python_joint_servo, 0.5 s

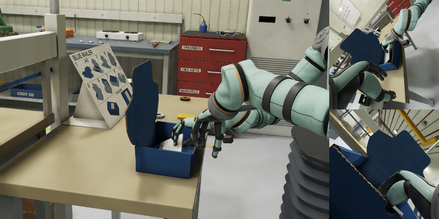R joints 42 6 -54 94 -5 -94 97, 528 48 854, 53 -1 -85, 85 -2 53, 5, tips 12 26 105, 19 42 104, 3 46 105. L joints 28 81 -19 122 106 -67 10, 430 270 941, 1 0 -100, -64 77 -1, 40, tips 12 -13 105, 18 -66 105, 3 -66 105. Torso joints 231. Base. Camera 406 1022 1255, 16 -94 -29, -98 -18 4
right.servo_j([0.730, 0.102, -0.935, 1.640, -0.081, -1.649, 1.696])
right.gripper.move(0.005)
right.move_thumb(0.012, 0.026, 0.105)
right.move_index(0.019, 0.042, 0.104)
right.move_middle(0.003, 0.046, 0.105)
left.servo_j([0.488, 1.407, -0.340, 2.136, 1.846, -1.164, 0.170])
left.gripper.move(0.040)
left.move_thumb(0.012, -0.013, 0.105)
left.move_index(0.018, -0.066, 0.105)
left.move_middle(0.003, -0.066, 0.105)
torso.move(0.231)
base.move(0.000, 0.000, 0.000)

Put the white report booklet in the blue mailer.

right.servo_j([0.762, 0.010, -0.739, 1.565, 0.283, -1.785, 1.522])
right.gripper.move(0.018)
right.move_thumb(0.012, 0.021, 0.104)
right.move_index(0.021, 0.056, 0.105)
right.move_middle(0.003, 0.058, 0.105)
left.servo_j([0.489, 1.408, -0.340, 2.136, 1.847, -1.165, 0.171])
left.move_index(0.018, -0.065, 0.106)
